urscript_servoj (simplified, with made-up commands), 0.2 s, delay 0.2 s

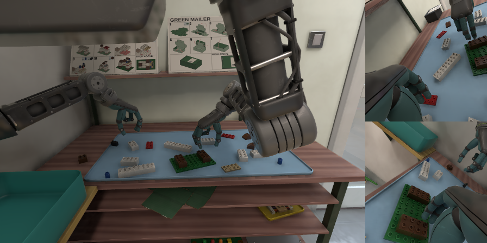R joints -2 20 7 94 58 -97 -93, 390 -302 68, 0 0 -100, -3 100 0, 50, tips 15 14 124, 23 79 126, 6 79 125, -10 40 65. L joints 8 15 -37 108 22 -68 -7, 432 2 127, -1 0 -100, -66 75 0, 43, tips 15 -18 124, 24 -76 126, 6 -76 125, -10 -40 66. Torso joints 479. Base. Camera -257 -168 399, 94 -5 -34, -7 -100 -3
right: servoj([-0.0432, 0.3555, 0.1196, 1.6421, 1.0053, -1.6950, -1.6286])
right: rq_move(123)
right: set_thumb([0.015, 0.014, 0.124])
right: set_index([0.023, 0.079, 0.126])
right: set_middle([0.006, 0.079, 0.125])
right: set_ring([-0.010, 0.040, 0.065])
left: servoj([0.1376, 0.2588, -0.6539, 1.8891, 0.3838, -1.1925, -0.1290])
left: rq_move(141)
left: set_thumb([0.015, -0.018, 0.124])
left: set_index([0.024, -0.076, 0.126])
left: set_middle([0.006, -0.076, 0.125])
left: set_ring([-0.010, -0.040, 0.066])
set_torso([0.479])
set_base([0.000, 0.000, 0.0000])

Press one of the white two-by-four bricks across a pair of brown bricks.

right: servoj([-0.1481, 0.3052, 0.3429, 1.7005, 0.9782, -1.5650, -1.4248])
right: rq_move(124)
right: set_index([0.023, 0.078, 0.126])
left: servoj([0.1336, 0.2581, -0.6525, 1.8936, 0.3758, -1.1939, -0.1205])
left: rq_move(140)
left: set_index([0.024, -0.076, 0.125])
